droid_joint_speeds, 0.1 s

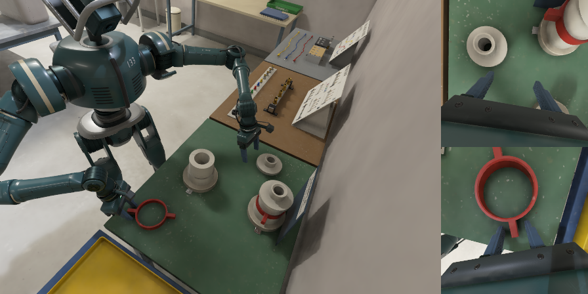R joints 36 54 -59 123 -130 74 19, 389 -170 16, 26 23 -94, 67 -74 1, 43. L joints 91 59 -99 99 -106 69 54, 534 317 119, 32 4 -95, 16 -99 1, 84. Torso joints 408. Base. Camera 822 -253 812, -42 53 -74, 69 71 11

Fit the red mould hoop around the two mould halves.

[0.00, 0.00, 0.00, 0.00, 0.00, -0.01, 0.00, 0.61, -0.13, 0.12, -0.02, -0.64, 0.36, -0.44, -1.31, 0.24, 0.001, 0.000, 0.000, 0.00]
